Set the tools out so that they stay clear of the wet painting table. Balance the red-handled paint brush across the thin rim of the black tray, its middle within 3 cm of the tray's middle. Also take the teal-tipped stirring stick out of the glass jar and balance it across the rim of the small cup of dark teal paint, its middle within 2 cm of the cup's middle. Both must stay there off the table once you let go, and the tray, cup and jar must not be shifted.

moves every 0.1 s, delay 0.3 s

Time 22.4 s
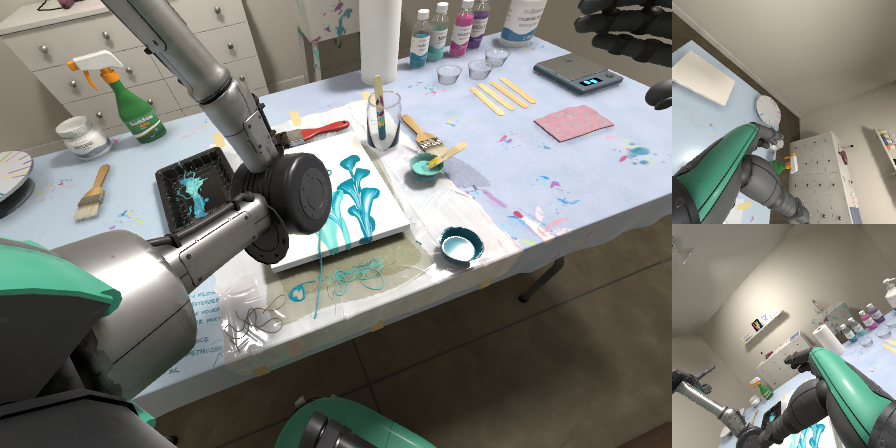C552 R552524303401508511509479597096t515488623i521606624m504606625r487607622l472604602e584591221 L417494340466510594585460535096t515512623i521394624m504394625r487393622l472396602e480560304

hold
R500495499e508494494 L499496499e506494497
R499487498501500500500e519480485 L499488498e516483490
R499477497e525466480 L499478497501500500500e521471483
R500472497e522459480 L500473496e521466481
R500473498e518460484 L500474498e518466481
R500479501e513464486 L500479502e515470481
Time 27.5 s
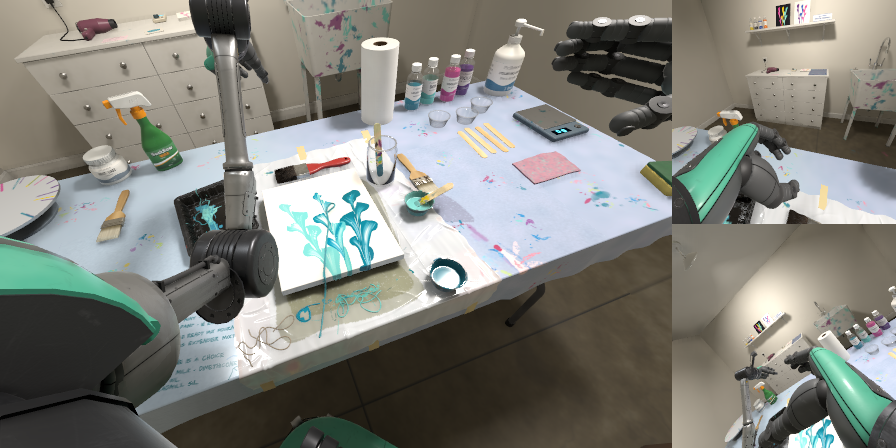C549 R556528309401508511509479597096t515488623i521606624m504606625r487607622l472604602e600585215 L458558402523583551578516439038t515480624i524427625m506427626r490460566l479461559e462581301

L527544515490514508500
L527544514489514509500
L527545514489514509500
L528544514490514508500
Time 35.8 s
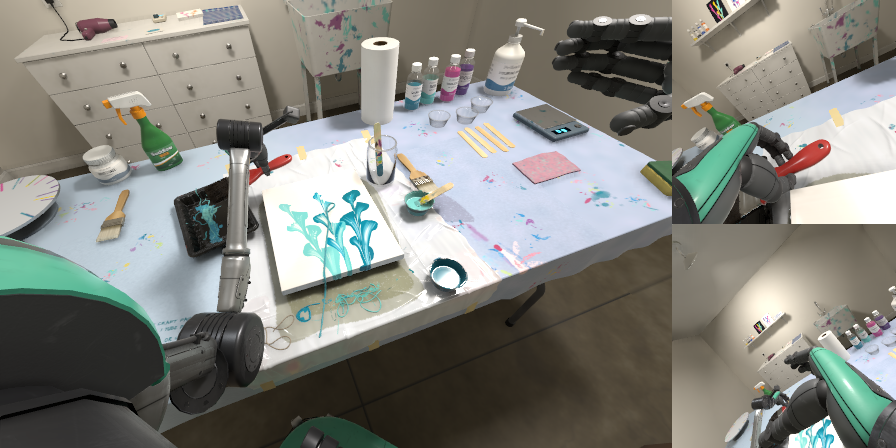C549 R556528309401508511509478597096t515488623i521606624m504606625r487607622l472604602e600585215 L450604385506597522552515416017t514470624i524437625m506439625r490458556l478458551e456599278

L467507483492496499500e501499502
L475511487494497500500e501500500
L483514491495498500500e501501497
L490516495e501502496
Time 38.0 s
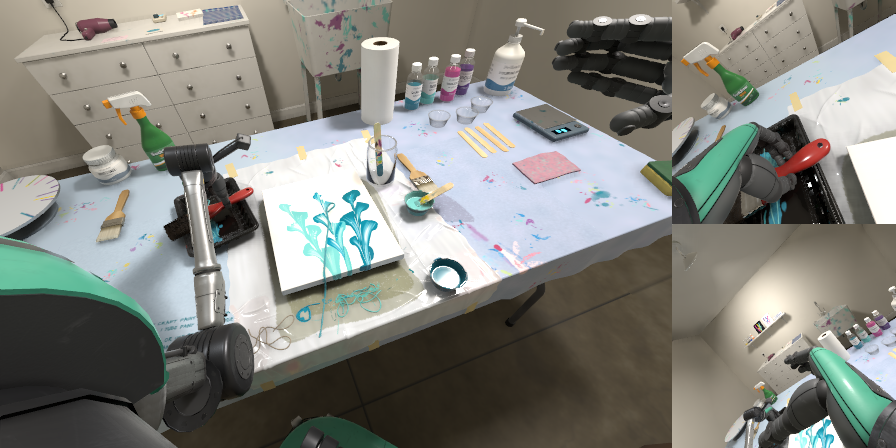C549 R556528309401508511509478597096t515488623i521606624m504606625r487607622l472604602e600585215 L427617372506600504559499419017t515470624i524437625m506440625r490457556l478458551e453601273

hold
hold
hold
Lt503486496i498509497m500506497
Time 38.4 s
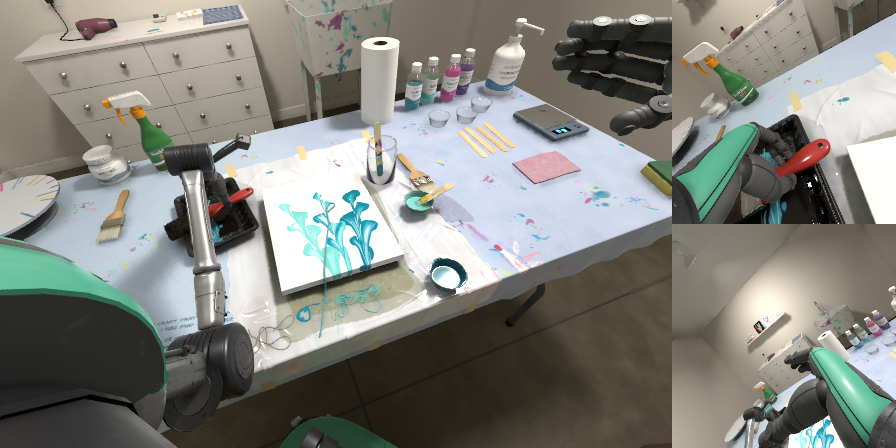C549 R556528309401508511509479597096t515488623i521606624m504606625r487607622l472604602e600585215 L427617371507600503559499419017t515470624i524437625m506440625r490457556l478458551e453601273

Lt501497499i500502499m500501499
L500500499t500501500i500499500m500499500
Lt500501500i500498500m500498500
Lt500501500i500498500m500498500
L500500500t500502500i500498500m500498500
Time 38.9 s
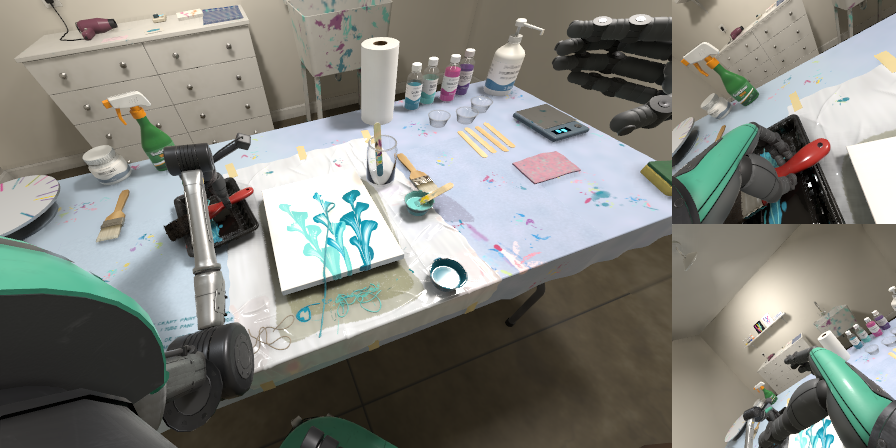C549 R556528309401508511509479597096t515488623i521606624m504606625r487607622l472604602e600585215 L427617372507600503559499419018t515471625i524437625m506439625r490457556l478458551e453601273

Lt500506500i500494500m500492500r500501502l500501501
Lt500508500i500492500m500490500r500500504l501503503
Lt500505500r500501503l500502504
Lr500502506l501502506
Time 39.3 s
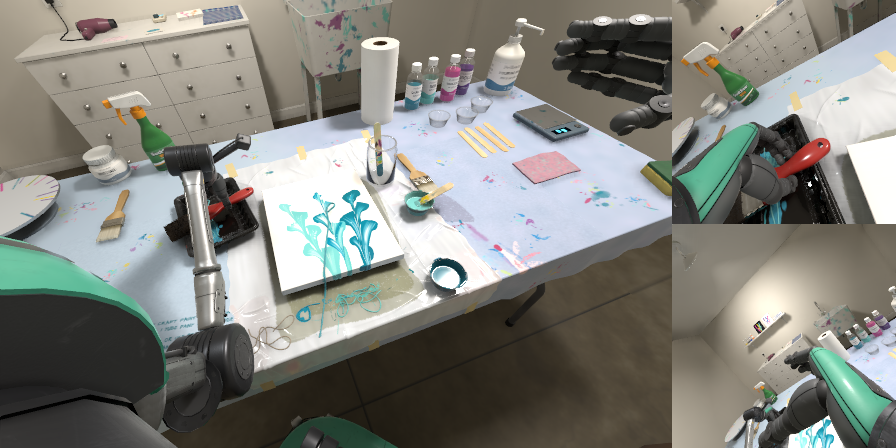C549 R556528309401508511509479597096t515488623i521606624m504606625r487607622l472604602e600585215 L427617371506600503559499419023t515474625i524434625m506436625r490457556l478458551e453601273

hold
Lr500500503l501500504
L500498500r500500502l500500502
L500492500r500500502
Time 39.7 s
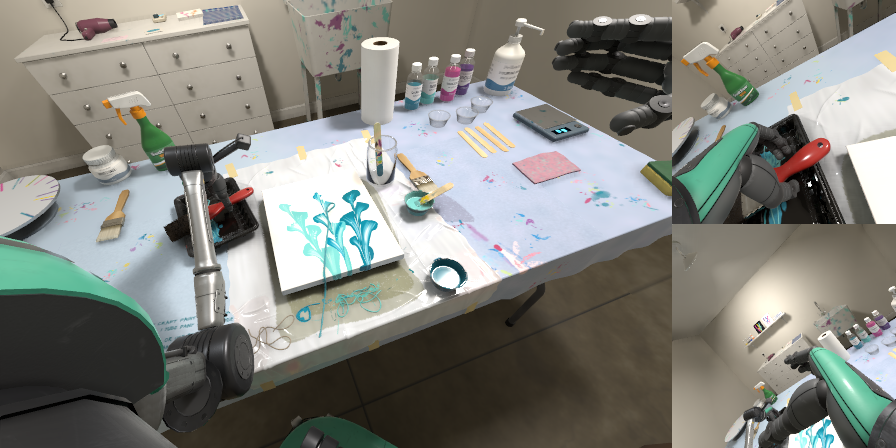C549 R556528309401508511509479597096t515488623i521606624m504606625r487607622l472604602e600585215 L427617371506600503559499419038t515480625i524427625m506427625r490459562l478461556e453601273

L500485500l500500501
L500479500
L502475500500500499500r500500501
L506469502501500498500
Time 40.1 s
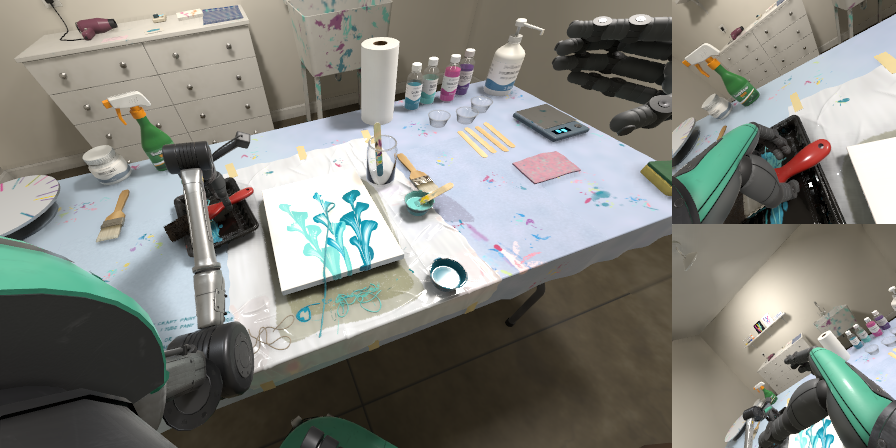C549 R556528309401508511509479597096t515488623i521606624m504606625r487607622l472604602e600585215 L427616371506600503559499419038t515480625i524426625m506427625r490459565l478461559e453601273

L512466505501500497500
L523469509501501494500
L531477511501502491500
L533485512502502491500
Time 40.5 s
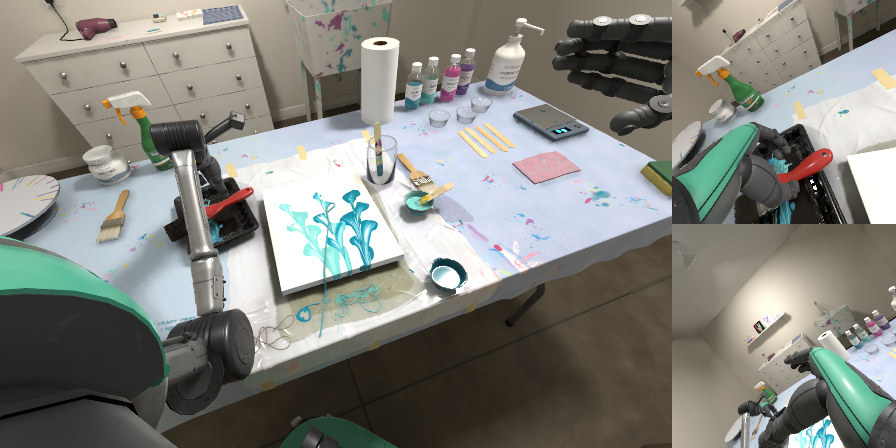C549 R556528309401508511509479597096t515488623i521606624m504606625r487607622l472604602e600585215 L428605372508600504559499419038t515480625i524426625m506427625r490459566l478461560e453599278

L530490512502501492500
L526493510502501493500
L520495507501501494500
L510497504
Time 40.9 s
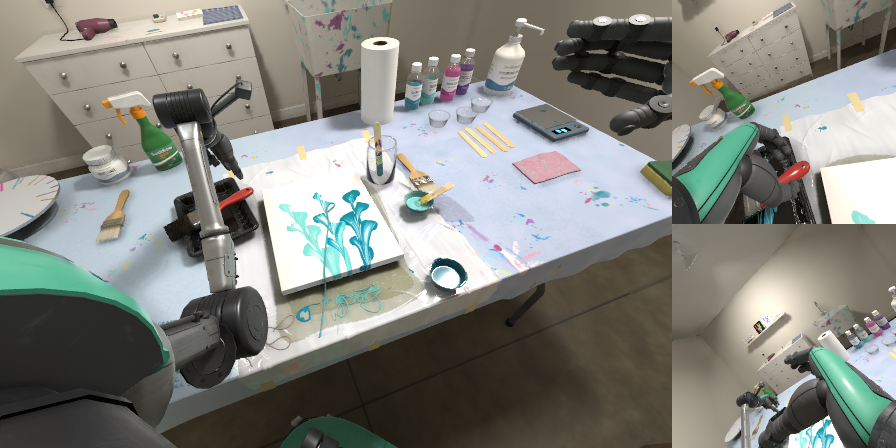C549 R556528309401508511509479597096t515488623i521606624m504606625r487607622l472604602e600585215 L440596376518598506557494418038t515480625i524426625m506427625r490459566l478461560e457595284

L503499501e506498501
hold
hold
hold
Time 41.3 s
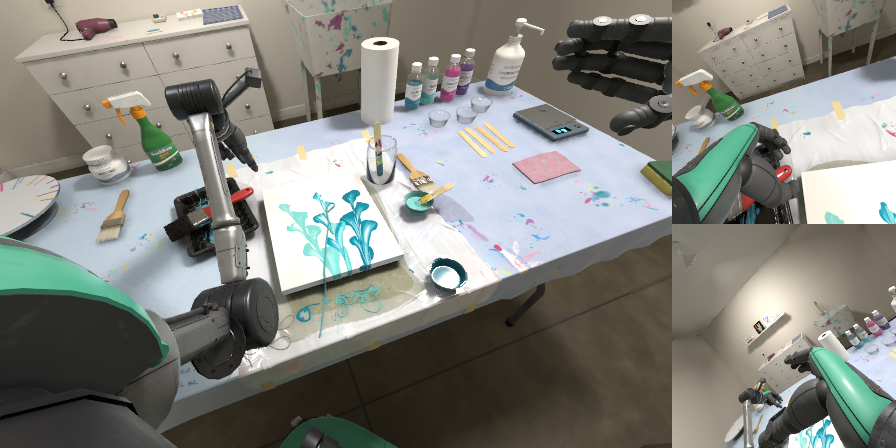C549 R556528309401508511509479597096t515488623i521606624m504606625r487607622l472604602e600585215 L447594379525597507556492418038t515480625i524426625m506427625r490459566l478461560e461594287

Lt500502500i499498501m500501499
Lt500510501i498488502m499513492
L500499500t500521501i496477501m499527473
Lt500527499i493476498m500527462
Lt500523497i494480496m501514464
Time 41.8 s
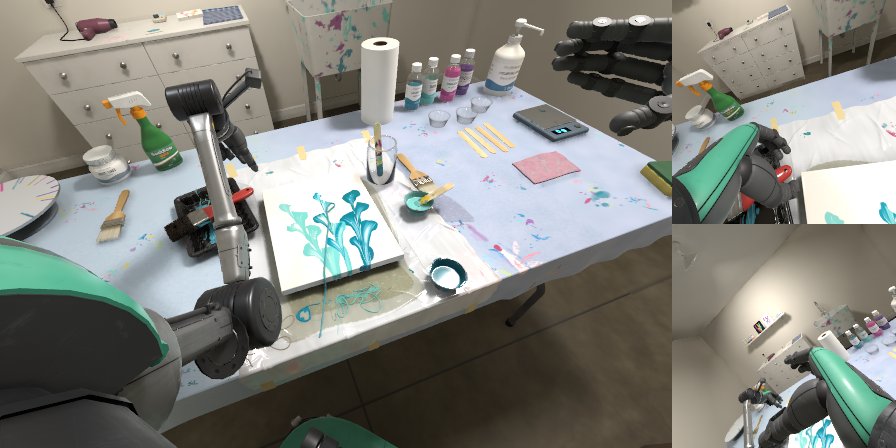C549 R556528309401508511509479597096t515488623i521606624m504606625r487607622l472604602e600585215 L447595379525597507556492418039t515481625i524425626m506428625r490459566l478461560e462593287

Li495489497m501502478
Lm500501490
Lm500501494
hold
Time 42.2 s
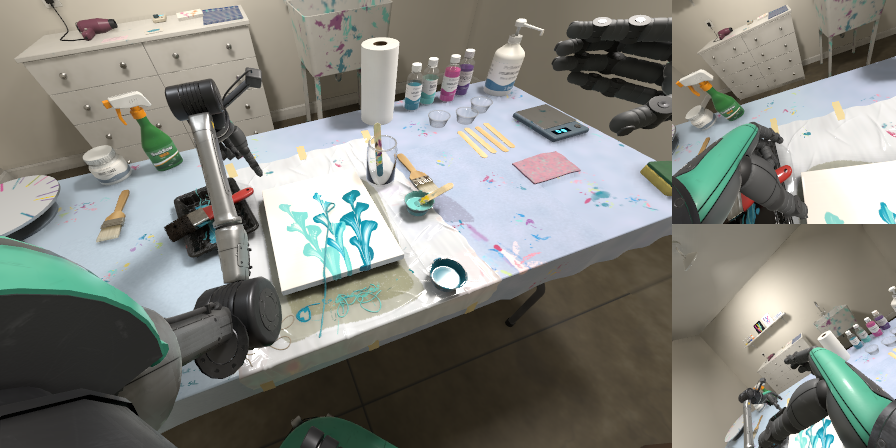C549 R556528309401508511509479597096t515488623i521606624m504606625r487607622l472604602e600585215 L447594379525597507556492418067t515509624i517397625m506456583r490459566l478461560e462593287

hold
hold
hold
hold
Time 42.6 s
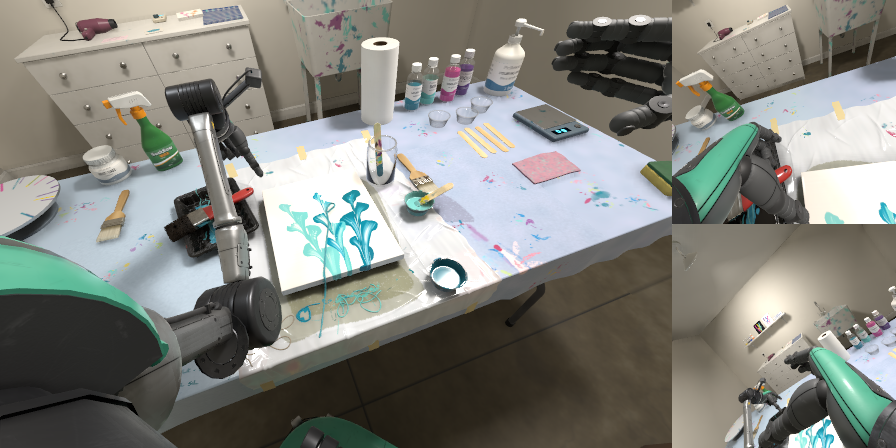C549 R556528309401508511509479597096t515488623i521606624m504606625r487607622l472604602e600585215 L447594379525597507556492418071t515512623i515396624m506457574r490459566l478461560e462593287

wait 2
L501500500t500498501i500501500
L508498503501501498500t500488501i500506501
L517496506501501495500t500483501i500511501
L526493510502501493500i500509500
L534491513502501491500t500489500i500506499e521490507
L541489515503502489500t500488500i500507499e526487508
L545487517503502488500t500487500i500510499e527485508
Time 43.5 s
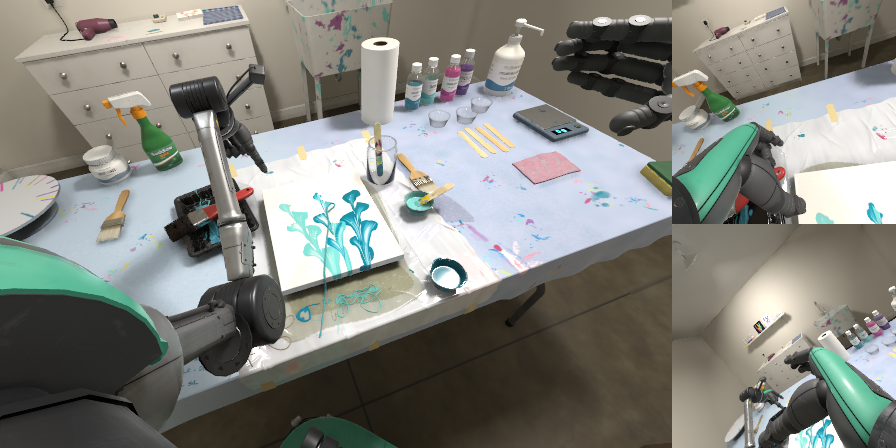C549 R556528309401508511509478597096t515488623i521606624m504606625r487607622l472604602e600585215 L452593381529595508555490417052t515499624i515406627m506457574r490459566l478461560e464593287

L547487518503502488500t500489500i500511500e525484507
L548487518503502488500t500490500i500512500e525483506
L548488518503502488500t501492500i500512500e524483505
L548488518503502488500t500496500i500508500e523483504
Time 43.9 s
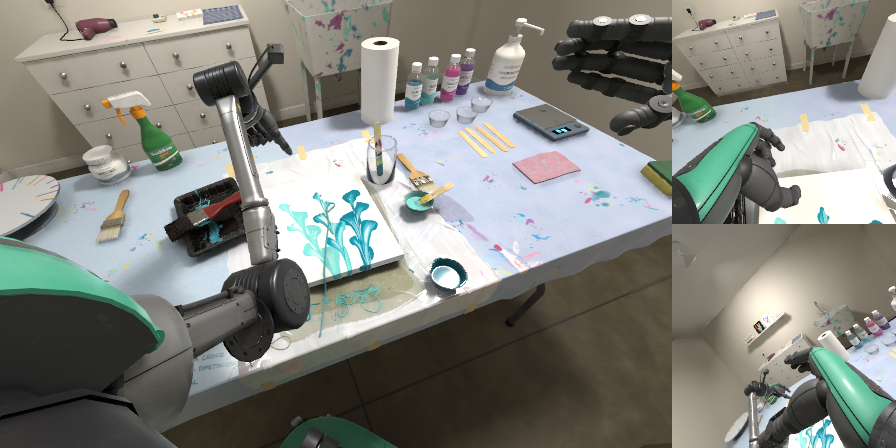C549 R556528309401508511509479597096t515488623i521606624m504606625r487607622l472604602e600585215 L469589387543590510551485415033t515485624i515417625m506457574r490459566l478461560e473588290

L548488518503502488500t500497499i500506499m500500499r500500499e522482504
L547489517503502488500t500501500i500501500m500499500r500501500e520482503
L544495516503501490500t500501500i500501500e518485501
L540501513503501491500t501493499i501508499m500500499r500500499l500500499e515488499
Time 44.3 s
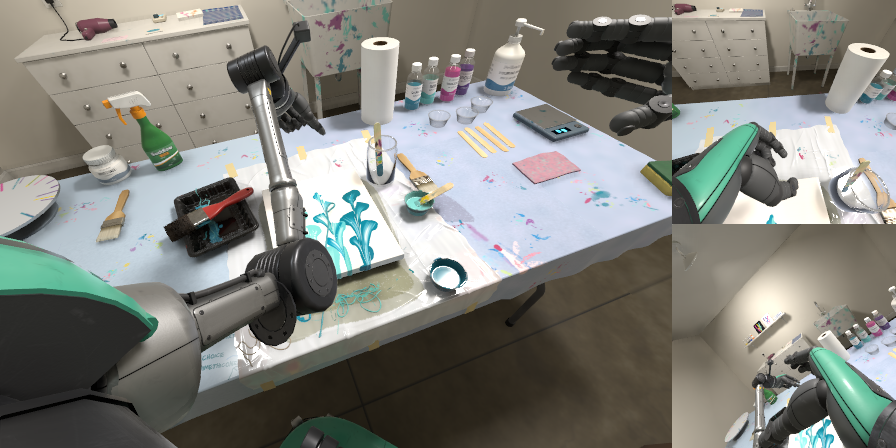C549 R556528309401508511509479597096t515488623i521606624m504606625r487607622l472604602e600585215 L489583394557581512546480413018t515476624i515429625m506457574r490459566l478461560e482581293

L535508510502501493500t500499500i500501500m500500501r500499500l501500500e511493497
L528511508502500495500t500497500i500502500m500501500e508496497
L521514505501500497500t500491498i500508498m500500498r500500499l500500499e505499497
L514511503t500499500i500501500m500499500r500500501l500500501e503500497
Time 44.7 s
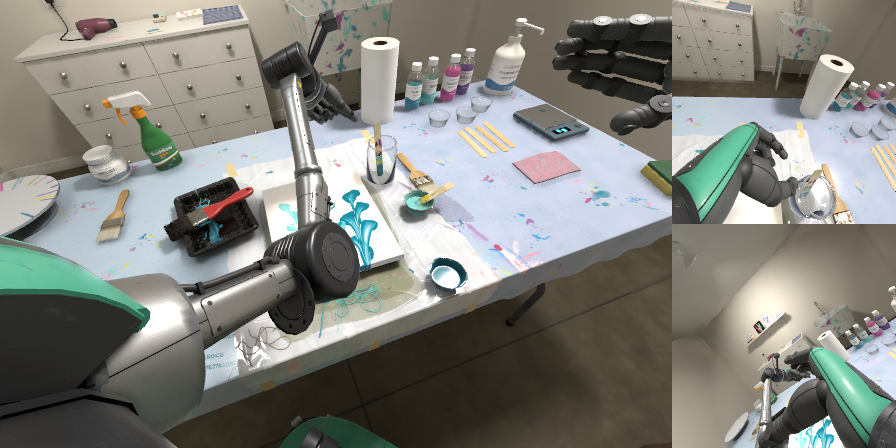C549 R556528309401508511509479597096t515488623i521606624m504606625r487607622l472604602e600585215 L507582401568572513540477411013t515473624i516434625m506456573r490460565l478461559e490574294

L508507502t501493499i501507499m500500499r500500499l500500499
L504504500t499506502i499495502m500500502r500500501l500500501
L502502500t500505501i499496501
hold
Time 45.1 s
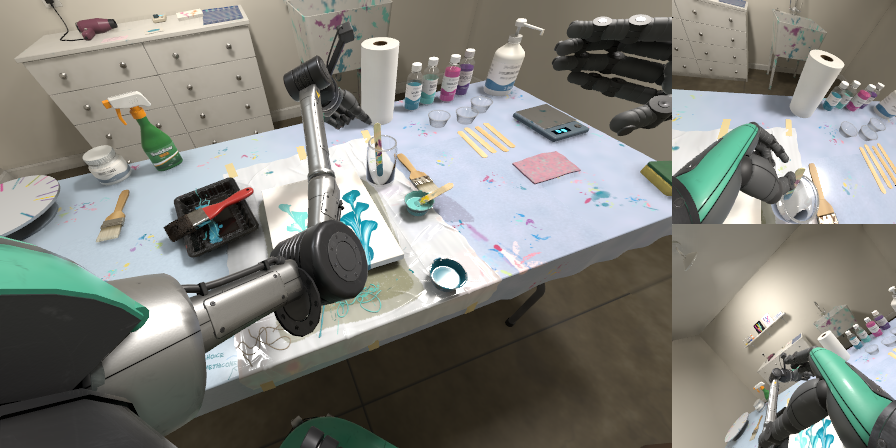C549 R556528309401508511509479597096t515488623i521606624m504606625r487607622l472604602e600585215 L515586403571569513539477411007t515469623i516437624m506456573r490460566l479461559e492573293

Lt500502500
hold
hold
L503503500500502499500e503497500
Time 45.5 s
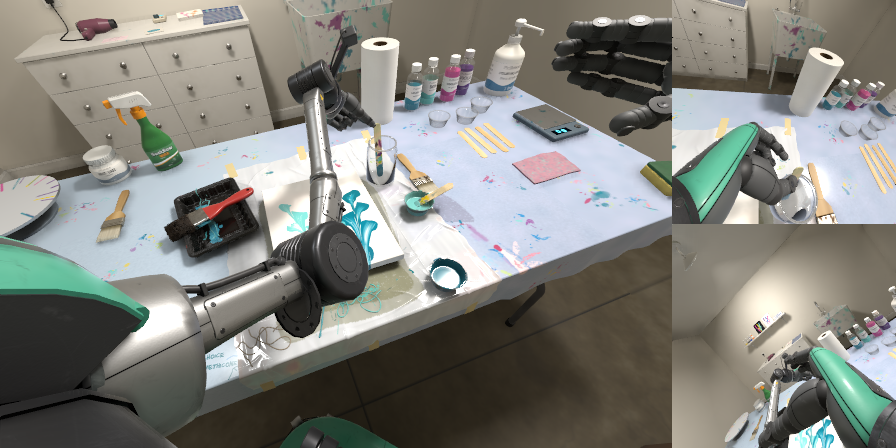C549 R556528309401508511509479597096t515488623i521606624m504606625r487607622l472604602e600585215 L516587403571569514539477411014t515474624i515433625m506456574r490460566l478461560e492573293

L507505501500504499500e505495501
L511508501500505499500e504494501
L511508502e503496501
L510508501500502500500
L508507500
hold
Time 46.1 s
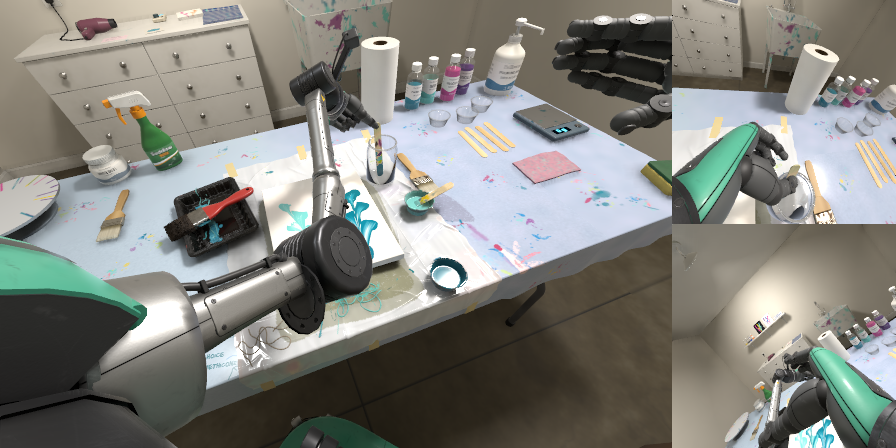C549 R556528309401508511509479597096t515488623i521606624m504606625r487607622l472604602e600585215 L518589403572568510535476409014t515474624i515433625m506456574r490460566l478461560e493571293

L501501500
L500500500
hold
hold
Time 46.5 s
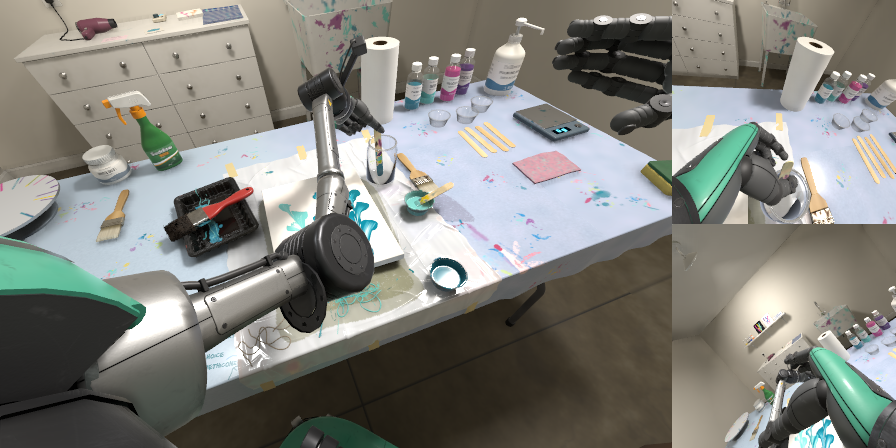C549 R556528309401508511509479597096t515488623i521606624m504606625r487607622l472604602e600585215 L522592403572568509533476409014t515474624i515433625m506456574r490460566l478461560e494571293

Lt500495500i500505500
hold
Lt500495500i500505500
Lt500496500i501506500
Lt500496500i501505500
Li501506500
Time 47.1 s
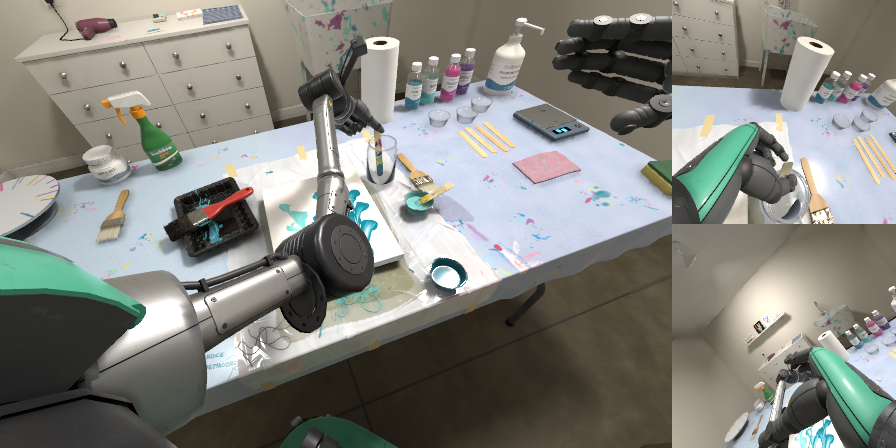C549 R556528309401508511509479597096t515488623i521606624m504606625r487607622l472604602e600585215 L522592403572568509534476409009t515470624i515436626m506456574r490460566l478461560e494571293

Lt500496500i500506500
Lt500496500i500505500
Lt500496500i501505499
Lt500496500
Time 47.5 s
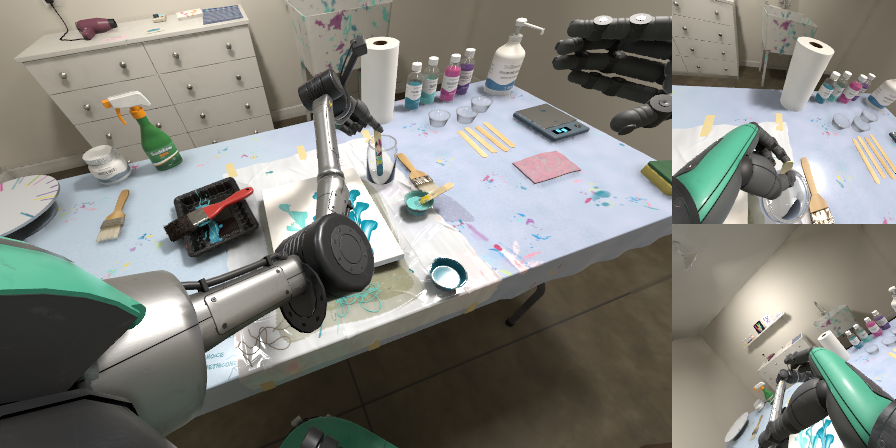C549 R556528309401508511509479597096t515488623i521606624m504606625r487607622l472604602e600585215 L522592403572568509534476409001t515466624i516442626m506456574r490460566l478461560e494571293

L500495500t499496500
L499488500t500497499i500503499
L499477500t501494497i501508497m500500498r500500498l500500498
L500469500t502490496i502512496m500500497r500500497l501500497e498494506
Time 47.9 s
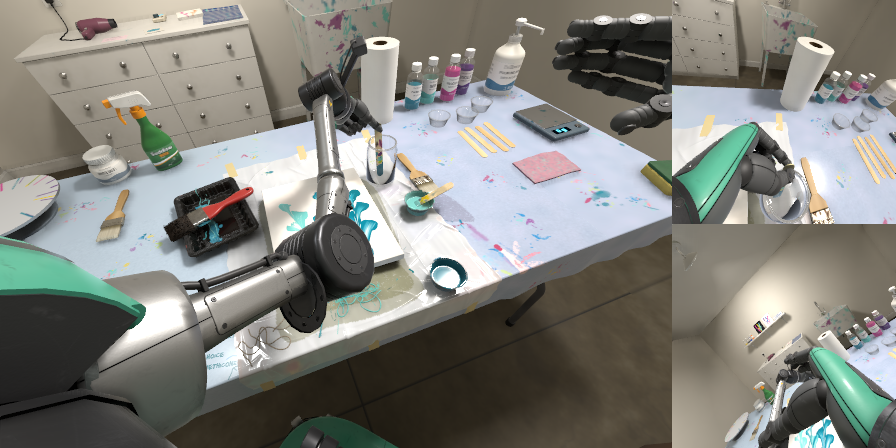C549 R556528309401508511509479597096t515488623i521606624m504606625r487607622l472604602e600585215 L522592403572568509534476409000t515462624i517448625m506456574r490460566l478461560e494571293

L501459500t501490496m500500497e496492509
L500451500m500500497r500500497l501499497e496487512
L500445499500499498500m500500497r500500497e498483513
L499445497499497497500m500500497l500500498e498483512
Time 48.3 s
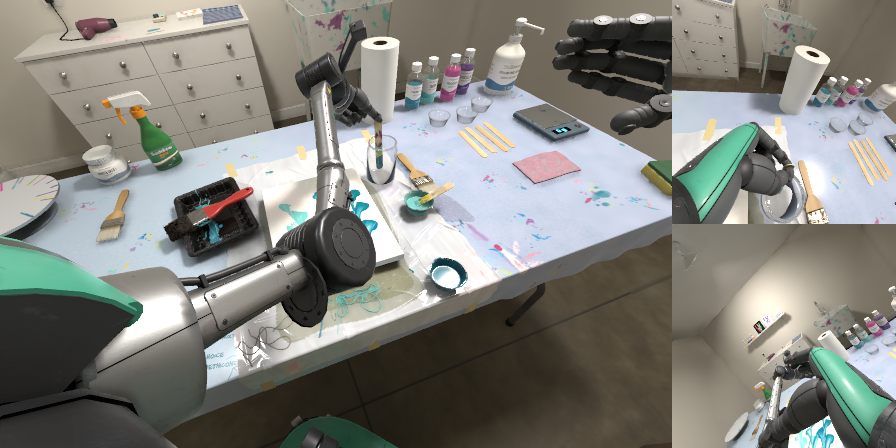C549 R556528309401508511509479597096t515488623i521606624m504606625r487607622l472604602e600585215 L522584403572568509534477409000t515461624i517449625m506456573r490460564l479461558e494569294

L500457494497493494500t501490497m500500497r500500497l500500498e499490507
L500475491496489491500e501501498
L500492490495486489500t502490497m500500497r500499497l500499498e502511492
L501498489494485488500e502514489
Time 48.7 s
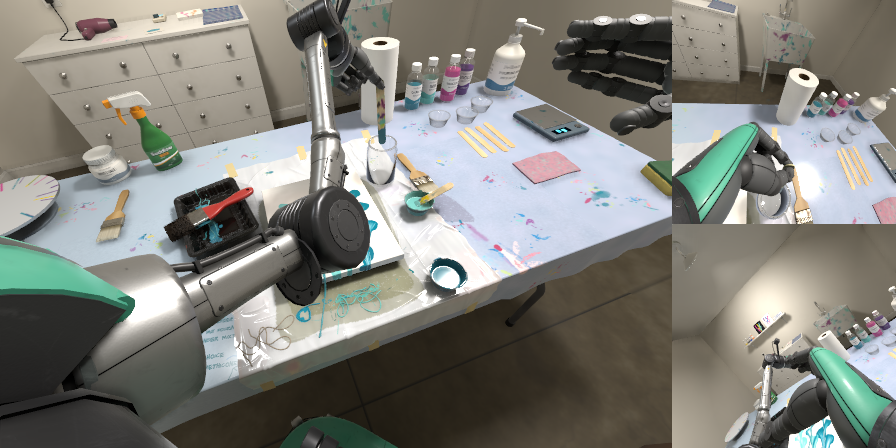C549 R556528309401508511509478597096t515488623i521606624m504606625r487607622l472604602e600585215 L522564403573567511535476410000t515461624i518449625m506456569r490460561l479460555e493563299

L502499488494485487500m500500497l500499498e502514489
L502498488494485487500r499499498e501514489
L501499488494485488500e500514490
L501499489494486488500m500499499r499499499l500499499e499513491
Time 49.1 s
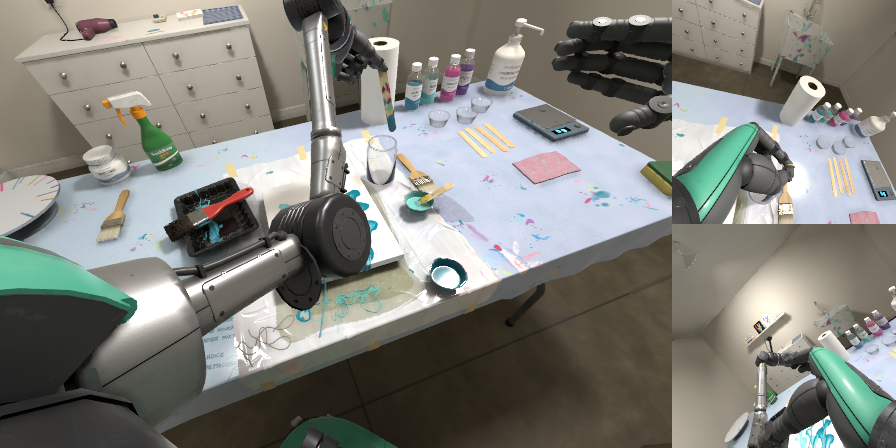C549 R556528309401508511509479597096t515488623i521606624m504606625r487607622l472604602e600585215 L522557400579558520547464419000t516461624i518449625m506456566r491459558l479459553e493566297

L501498489495486488500e499512491
L502498489494485488500e498512492
L502499488494485488500e497511492
L502498488494485488500e496511493
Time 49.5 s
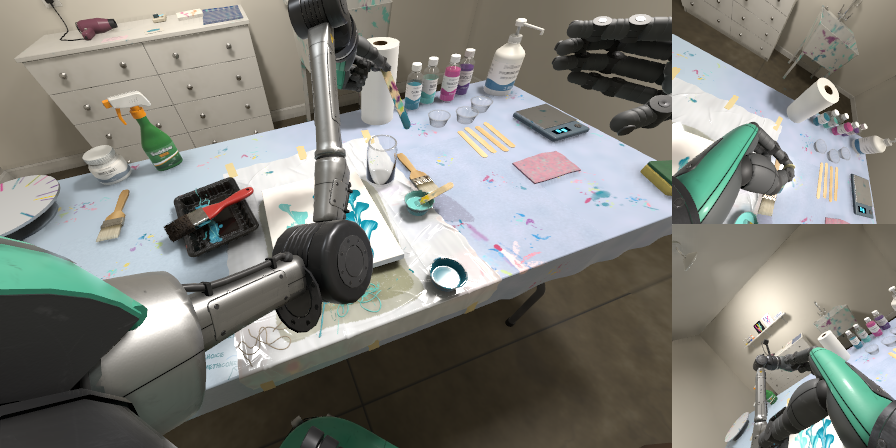C549 R556528309401508511509479597096t515488623i521606624m504606625r487607622l472604602e600585215 L523556395582545534555449434000t516461624i518449625m506456564r490458556l478459551e494571293

L502497488495485488500e495510494
L502498488494485488500e494510495
L502499487494485488500e494509495
L503502485494485488500e494511493
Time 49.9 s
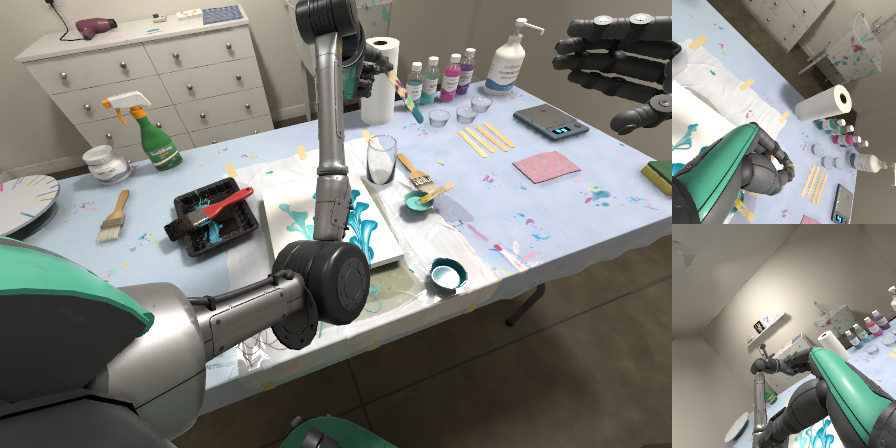C549 R556528309401508511509478597096t515488623i521606624m504606625r487607622l472604602e600585215 L523555391581535548558435450000t516461624i518449625m506455563r490458556l478458551e493576289

L504506480494485488500e493514490
L505510475495485488500e491517487
L506514470495485488500e489520483
L507519465494485488500e488522479
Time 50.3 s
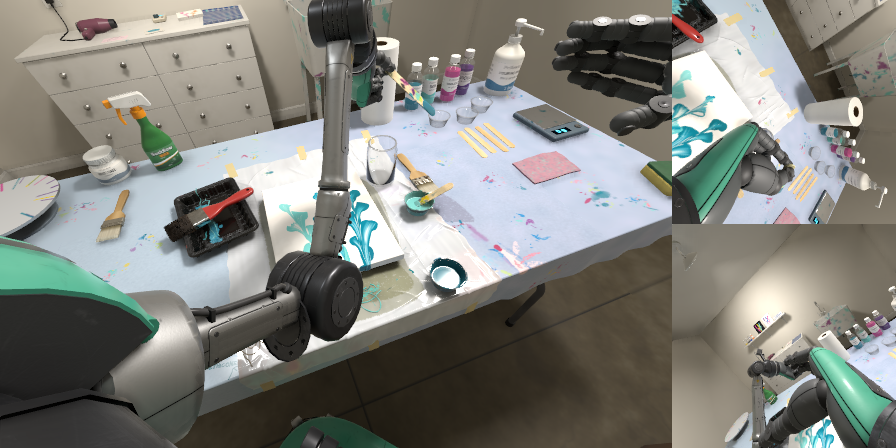C549 R556528309401508511509479597096t515488623i521606624m504606625r487607622l472604602e600585215 L524554386574526562555423468000t516461624i518449625m506455563r490458556l478458551e490580287

L508523461494485488500t503490496r500499499e485523477
L509526457494485488500e480524477
L510528455494485488500e475523478
L509529454494485488500e473520481
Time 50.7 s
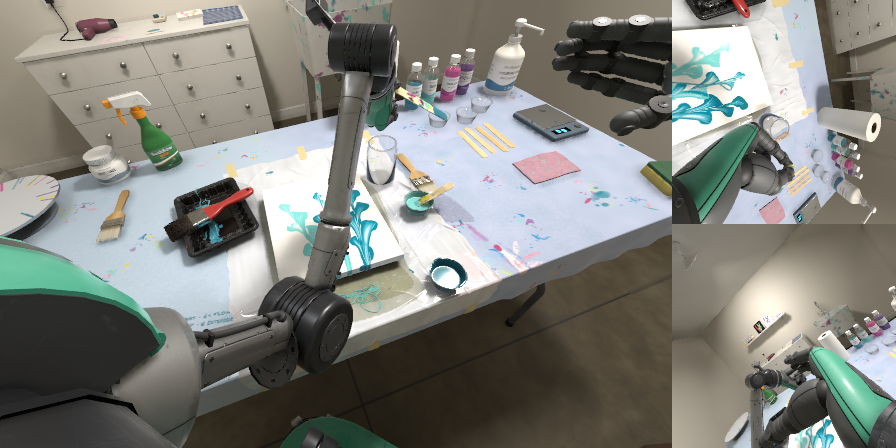C549 R556528309401508511509479597096t515488623i521606624m504606625r487607622l472604602e600585215 L526560375562520576546412485000t516461624i518449625m506455563r490458556l478458551e486588280

L509530454494485488500e472517483
L510530454494485488500e473514486
L510529454495485488500e475511489
L510529454494485488500e480510487
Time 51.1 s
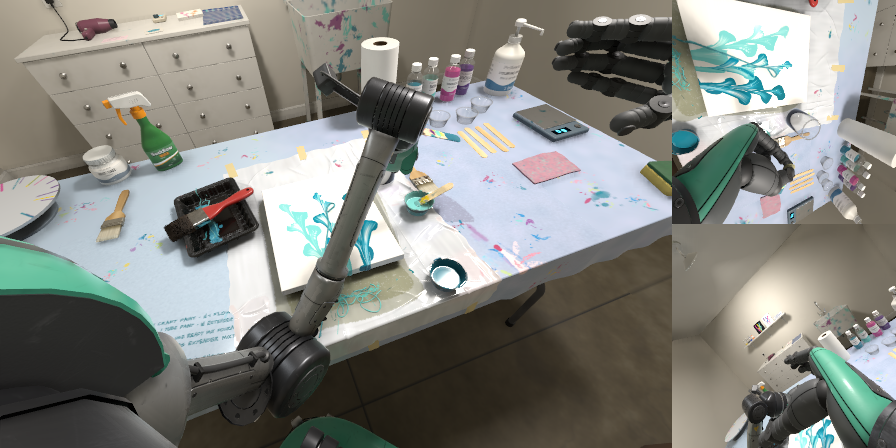C549 R556528309401508511509478597096t515488623i521606624m504606625r487607622l472604602e600585215 L529571358548517586532405501000t516461624i518449625m506455563r490457555l478458551e477597272

L510530454494486488500e486509483
L510530454494485487500e491508480
L509529454494485488500e492506480
L509528455494485488500e493505481
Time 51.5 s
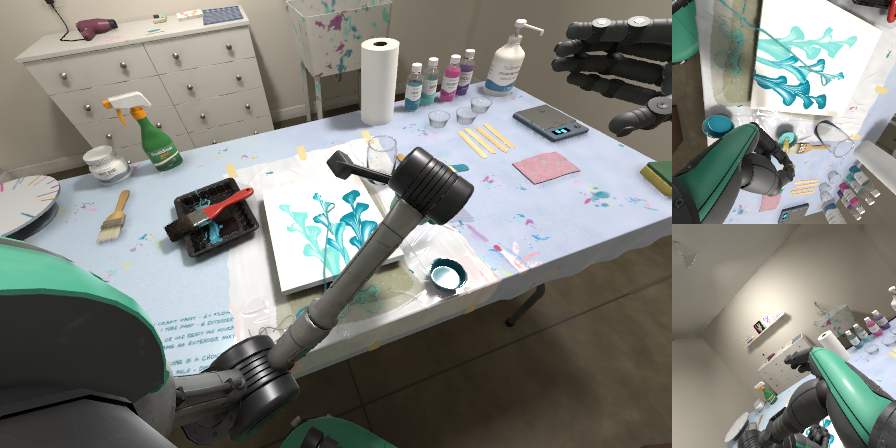C549 R556528309401508511509479597096t515488623i521606624m504606625r487607622l472604602e600585215 L532583339531517593514402513000t516461624i518449625m506455563r490457555l478458551e468602266

L509527457495486488500e495503482
L509527460495486489500e496503484
L508525465495488491500e497502484
L506524472496490492500e496501489
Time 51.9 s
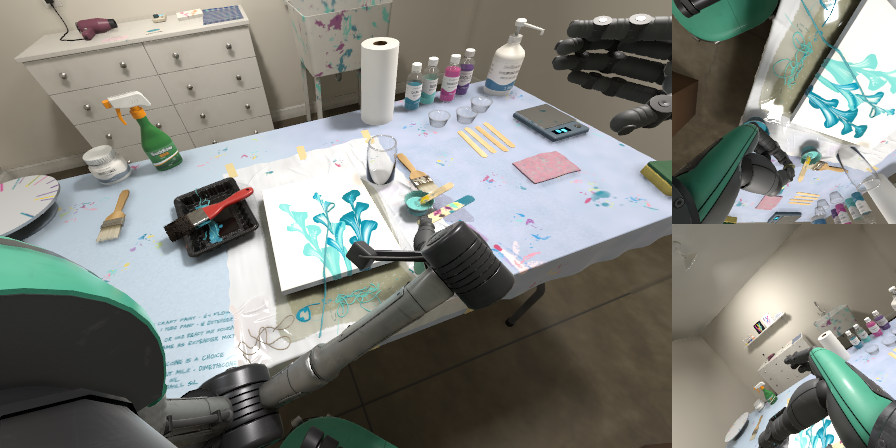C549 R556528309401508511509478597096t515488623i521606624m504606625r487607622l472604602e600585215 L535594321515520597493403522000t516461624i518449625m506455563r490457555l478458551e464604258

L504523480497493494500e494502487
L501521489e494502486
L501516495499499499500
L500509498
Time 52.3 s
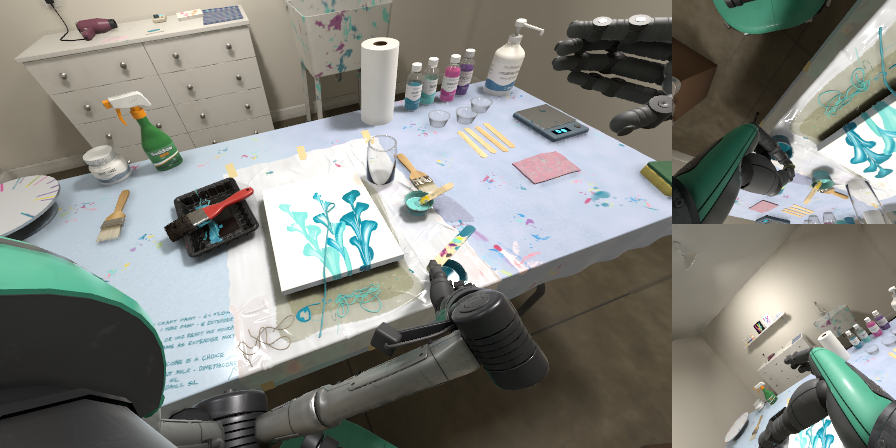C549 R556528309401508511509478597096t515488623i521606624m504606625r487607622l472604602e600585215 L538605306501525597476406525000t516461624i518449625m506455563r490457555l478458551e463605252

L500504500
hold
L500501500
hold
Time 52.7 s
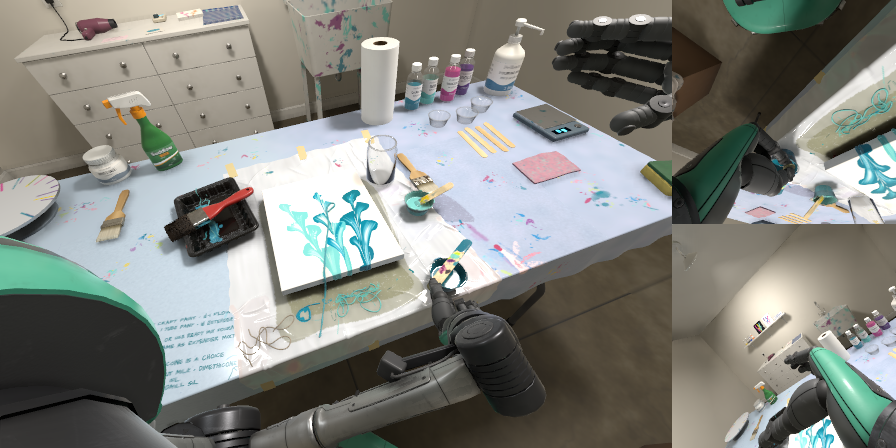C549 R556528309401508511509479597096t515488623i521606624m504606625r487607622l472604602e600585215 L538611303498527596473407525000t516461624i518449625m506455563r490457555l478458551e461606248

hold
hold
L500504500501500498500
L500509499503500497500
L500513499503500497500
